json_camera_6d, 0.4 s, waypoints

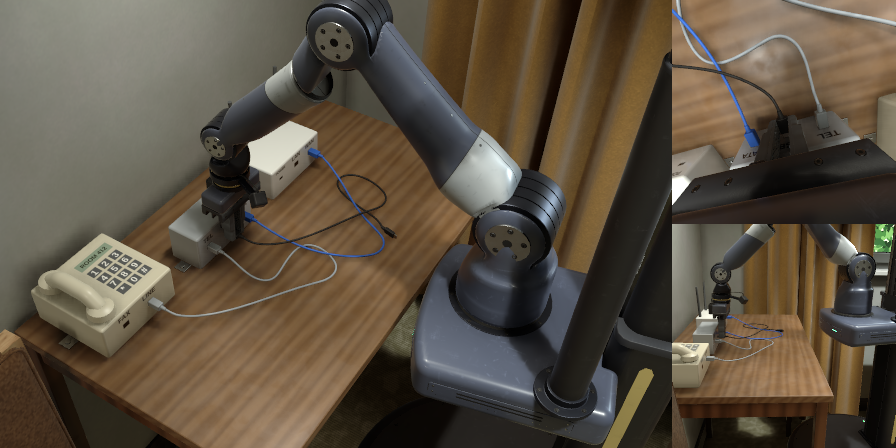R -190 11 1448, -4 72 70, -54 57 -62, 15. Camera 1842, 2 -72 -69
{"arm": {"position": [-0.190, 0.011, 1.448], "rotation": [0.841, 0.400, -0.364, -0.540, 0.573, -0.617], "gripper": 0.015}}

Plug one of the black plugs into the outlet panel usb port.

{"arm": {"position": [-0.197, 0.008, 1.451], "rotation": [0.840, 0.404, -0.362, -0.540, 0.573, -0.617], "gripper": 0.006}}
